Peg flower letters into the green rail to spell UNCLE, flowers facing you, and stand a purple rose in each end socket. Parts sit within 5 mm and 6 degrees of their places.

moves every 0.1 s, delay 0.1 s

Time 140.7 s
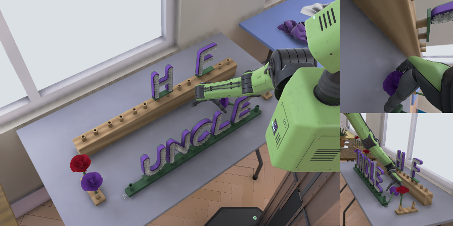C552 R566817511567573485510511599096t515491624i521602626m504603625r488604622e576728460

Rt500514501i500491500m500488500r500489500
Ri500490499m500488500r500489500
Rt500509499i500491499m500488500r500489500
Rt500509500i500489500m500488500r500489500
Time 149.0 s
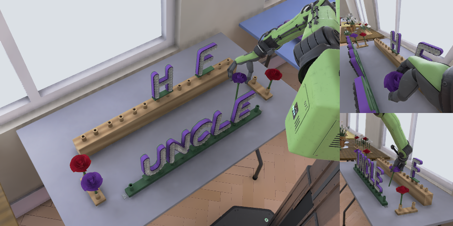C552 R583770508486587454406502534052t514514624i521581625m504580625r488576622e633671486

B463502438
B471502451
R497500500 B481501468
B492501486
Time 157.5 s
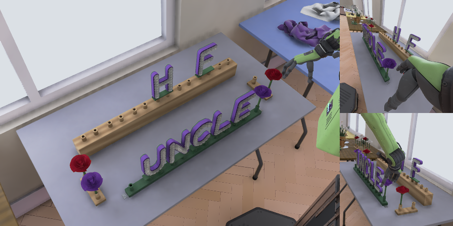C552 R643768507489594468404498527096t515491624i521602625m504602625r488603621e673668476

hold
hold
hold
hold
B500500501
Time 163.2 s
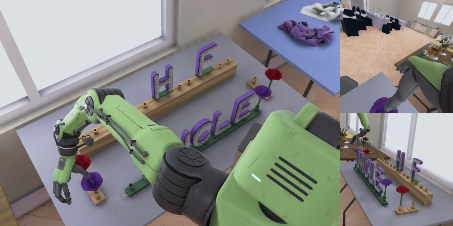C552 R417770380524596486451499413096t515491624i521602625m504602625r488603621e455670388

R519518529504504506500
R514523517503509504500
R507524506502514502500
R502523501501516501500
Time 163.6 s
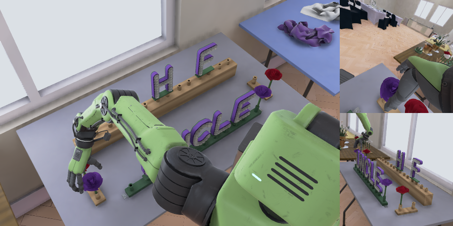C552 R423777388517598488444500417096t515491624i521602625m504602625r488603621e462675390

R499520500500515500500
R499517500500512500500
R500510500500507500500
hold
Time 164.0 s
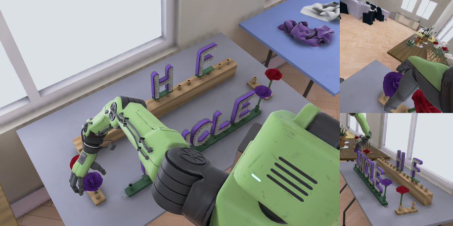C552 R423785388515598485429500430096t515491624i521602625m504602625r488603621e467682389

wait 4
R499500500
hold
R499500500500500500500
hold
hold
R501503499500502500500t500507501i500498500m500495500r500495500
R501506499500504500500t500515501i500490500m500488500r500487500
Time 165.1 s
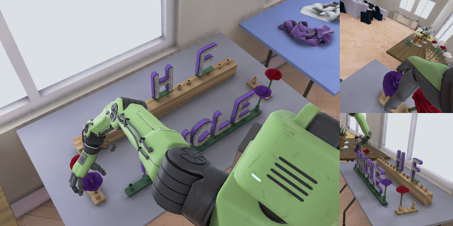C552 R423785388514598485428500430096t515491624i521602625m504602625r488603621e467683389

R501505500i500489500m500488500r500487500
Rt500511500i500490499m500488500r500488500
Rt500510500i500490500m500488500r500489500
Rt500501500i500490500m500495500r500495500
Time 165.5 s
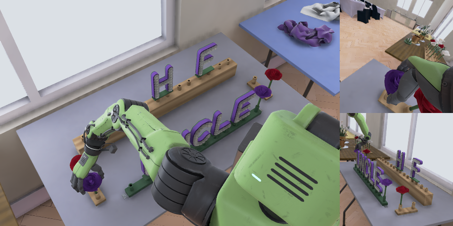C552 R423787388514598485426500433067t515506625i521589625m504588625r488588621e468684389

Ri501500500m500495500r500495500
Rt500503500i500499500m500501500
Rt501509500m500499500
Rt500508500m500501500
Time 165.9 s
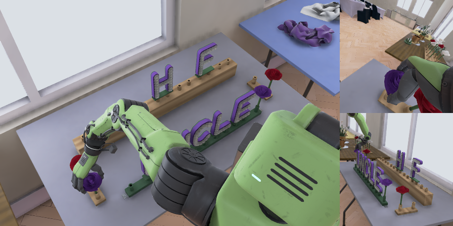C552 R423787388514598485426500433062t515509625i521587625m504584625r488581621e468684389

Ri500496500m500498500r500499500
Ri500495500
hold
hold
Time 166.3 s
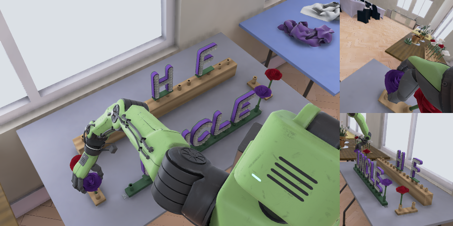C552 R423787388514598485426500433059t515511625i521585625m504583625r488580621e468684389

hold
R500496500500498500500
R500492500500495500500
R500487500500491500500t501505499i499496500m500497499r499498500
R500484499500488500500
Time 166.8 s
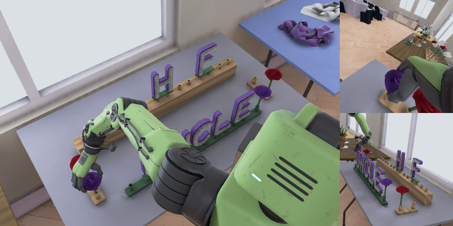C552 R423784388515598485430500428057t515512624i521585625m504582625r488580621e467682389

R501482499500487500500
R501481499500486500500
R499481496500486499500
R496482491499487499500
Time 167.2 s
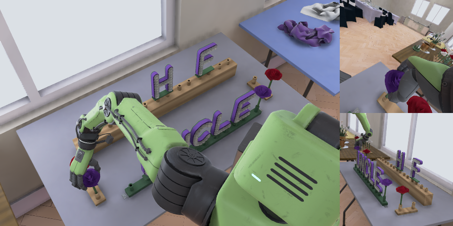C552 R423777388517598489446500416055t515513624i520584625m504581625r487579621e462675390

R489490476498494498500
R483498461497501496500
R480501452497506495500t499505500i500496500m500496500r500497500
R480500451497506496500
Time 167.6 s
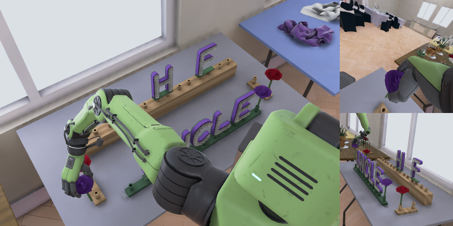C552 R417775374522597486447499415054t515513624i520583625m504581625r487578621e456672388

R484499461497505497500
R489499473498504498500
R495499486
hold
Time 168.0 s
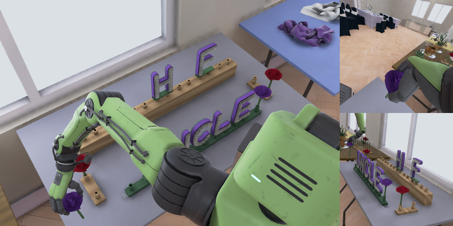C552 R412774362524595482443499418053t515513624i521582625m504580625r487576621e453671386

R500500500
Rt500504500m500498500
hold
Rt500503500i500498500
hold
R501501500t500502500i500499500m501499499
hold
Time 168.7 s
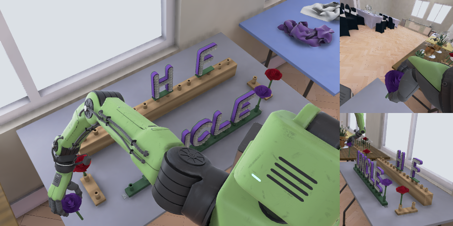C552 R412774362524595482443499418052t515513624i521582625m504579625r487576621e452671386

Rt500501500
Rt501502500m500499500
Rt501504500i500498500m500498500
Rt501505500i500497500 B500500498
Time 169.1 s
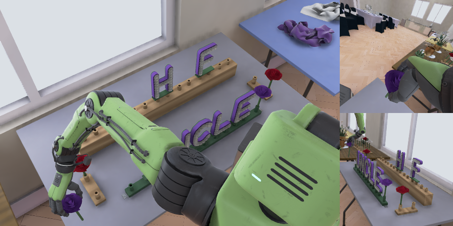C552 R412774362524595482443499418053t515513624i521582625m504580625r487576621e453671386

Rt500506500 B500500490
Rt500505500m500498500 B500500478
R501500501500500500500t500503500 B500500466
R501500502t500502500m500499500 B500500455
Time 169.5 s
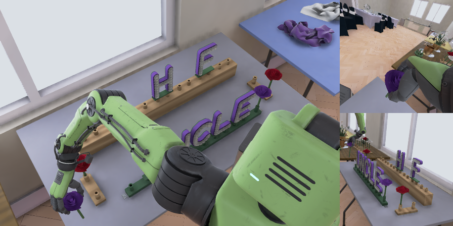C552 R413774365523595481441499420052t515514624i521582625m504579625r487576621e455671388

Rt500501500i500498500 B500500446
B501500437
R501500501t500501500i500499500 B501500430
B501500424
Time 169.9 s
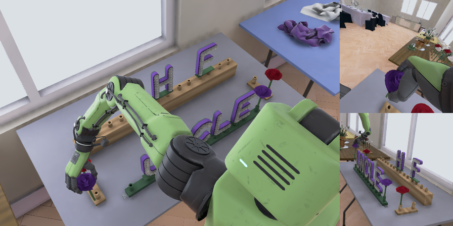C552 R425774388520595477428499431052t515513624i521582625m504579625r487576621e472671405

B500500420
B500500418
B501500416
B501500417
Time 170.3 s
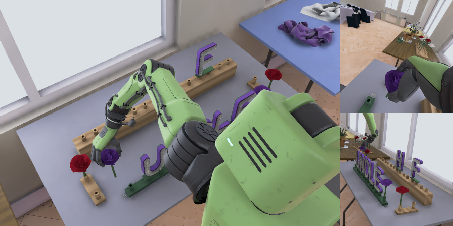C552 R443775411515595474415499447053t515513624i521582625m504579625r487576621e490671416

B501500419
B501500424
B501500430
B501500437
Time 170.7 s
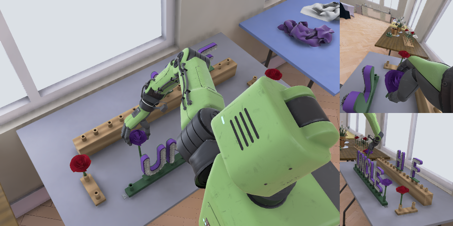C552 R469774432508595471405499468053t515513624i521582625m504579625r487576621e515671426

B501500446
B501501456
R498500499 B500501466
B500501478
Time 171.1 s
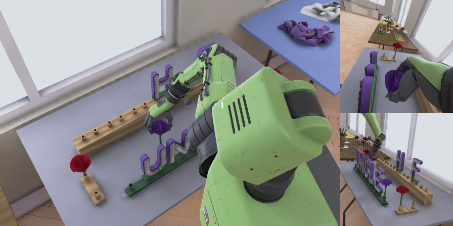C552 R489774442504595470401498483053t515513624i521582625m504579625r487576621e534671429

B501501490
R499499499
hold
hold
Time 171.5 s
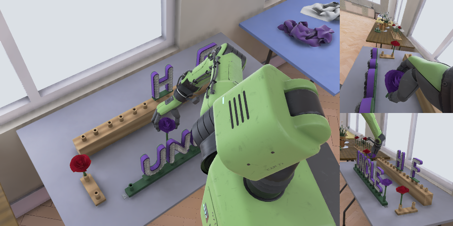C552 R494774444502595470401498487053t515513624i521582625m504579625r487576621e539671430

hold
R501500500
hold
hold
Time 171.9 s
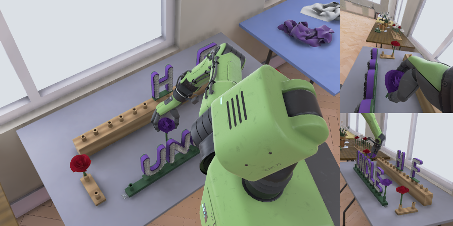C552 R494774444502595470401499487053t515513624i521582625m504579625r487576621e538671430

R490502495500502500500 B500500500
R479504489500504501500
R466506481500507501500
R457507475501510500500
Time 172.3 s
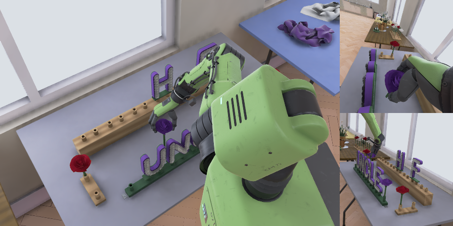C552 R490775442501595470401498490053t515513624i521582625m504579625r487576621e538672430

R452505471502511501500
R451502469502512502500
R453499468502512504500
R455497467503512505500
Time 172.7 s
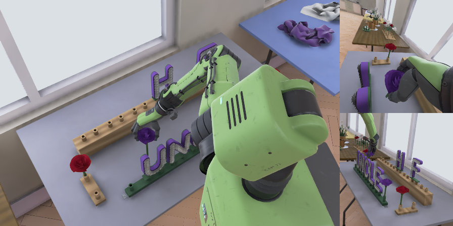C552 R468777430495596473400496507053t515513624i521582625m504579625r487576621e535675429

R460495465503513504500
R466494462503513504500
R477495459502513502500
R488496458502513500500
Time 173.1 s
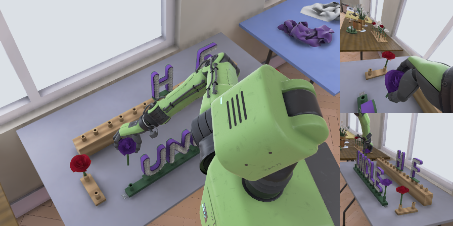C552 R454775418486596478403491523053t515513624i521582625m504579625r487576621e536680427

R502497460502513497500
R511499464501511495500
R515501472501508495500
R514502481500506496500
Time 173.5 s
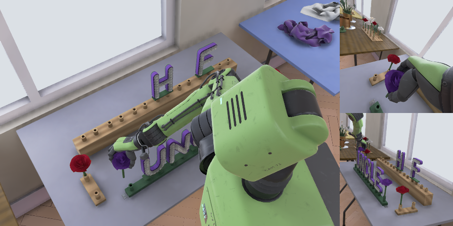C552 R453774400486597483409494540053t515513624i521582625m504579625r487576621e543691419

R511502490500503497500
R507503495500501498500
hold
hold
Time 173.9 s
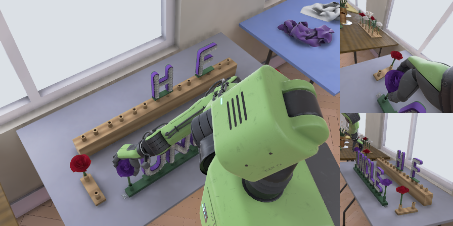C552 R456775396489598483410497544053t515513624i521582625m504579625r487576621e545693417

hold
R501500500
hold
R501499500
hold
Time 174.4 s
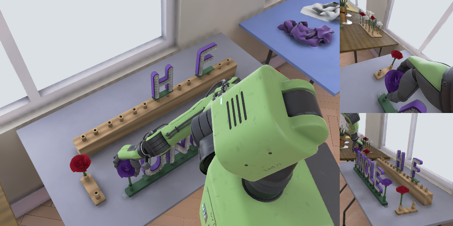C552 R457776396489598483410498544053t515513624i521582625m504579625r487576621e545693417

hold
hold
R501503500500501500500
R501505501499501500500
R500506501
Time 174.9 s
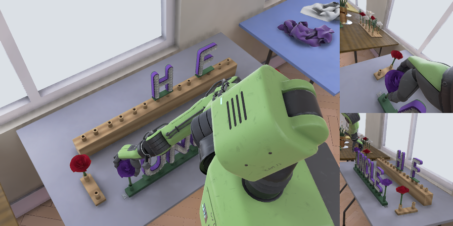C552 R457776396489598483411498545053t515513624i521582625m504579625r487576621e545694417

R500505500
R500505500500501500500
R500506500
R499506500
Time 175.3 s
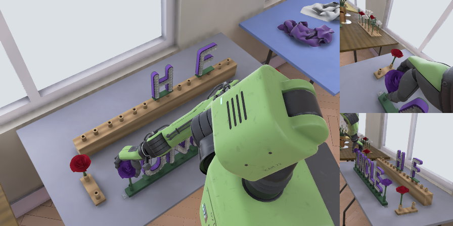C552 R457778396489598482411498545053t515513624i521582625m504579625r487576621e546695415

R500506499
R500504500
R500502500500501500500
hold
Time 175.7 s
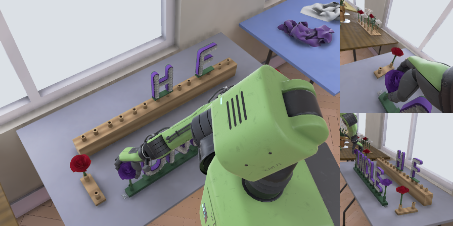C552 R457780396489598483411498546053t515513624i521582625m504579625r487576621e546698413

hold
hold
hold
R500499500
R499499500
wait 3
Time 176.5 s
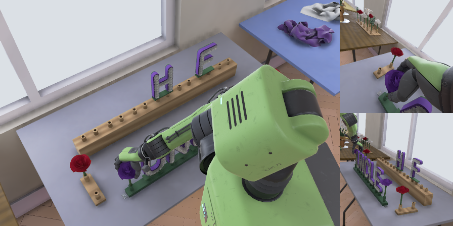C552 R457780396489598483411498546053t515513624i521582625m504579625r487576621e546698413

R501505500
R501510500
R501512499
R500511499
R500510500
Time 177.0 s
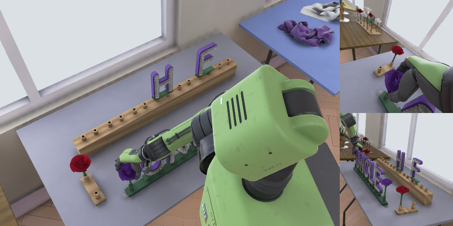C552 R457784396489598483411498546053t515513624i521582625m504579625r487576621e547701410

R500509500
R500507500
R500506500
hold
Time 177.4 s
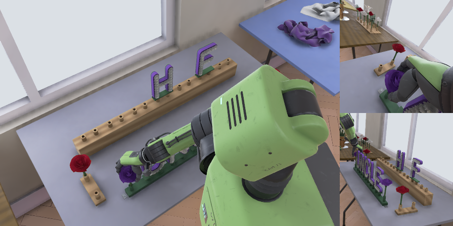C552 R457787396488598483411498546053t515513624i521582625m504579625r487576621e547704407

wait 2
Rt500501500i500499500
Rt500501500i500499500
Rt500498500i500502500m500502500r500502500
Rt500497500i500503500m500503500r500503500
Rt500495500i500504500m500505500r500505500
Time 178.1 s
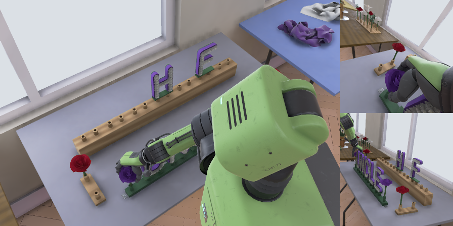C552 R457788396488598483411498546056t515511624i521584625m504580625r487577621e547704407

Rt500492500i500508500m500510500r500512500
Rt500485500i500515500m500517500r500520500
Rt500486500i500512500m500515500r500518500
hold
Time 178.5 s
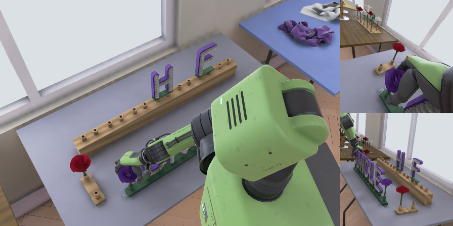C552 R457788396488598483411498546080t515500624i521596625m504593625r487593622e547704407

hold
hold
hold
hold
